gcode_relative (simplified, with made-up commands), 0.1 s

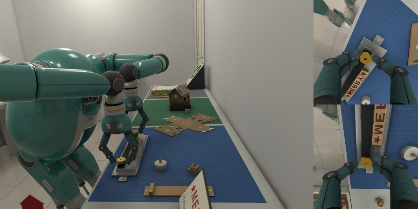R 401 -289 44, 0 0 -100, 97 24 0, 33, tips 0 -26 146, 12 24 147, -12 24 146. L 364 -67 44, 0 0 -100, 80 60 1, 33, tips 0 25 146, 12 -24 146, -12 -24 146. Base. Camera 691 -855 379, -27 93 -26, 96 26 -6

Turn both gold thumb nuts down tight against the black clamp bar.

T1 G91 G1 X0.0 Y0.0 Z0.0 A0.0 B0.0 C0.0 S23.8
T2 G91 G1 X0.0 Y0.0 Z0.0 A0.0 B0.0 C0.0 S22.2
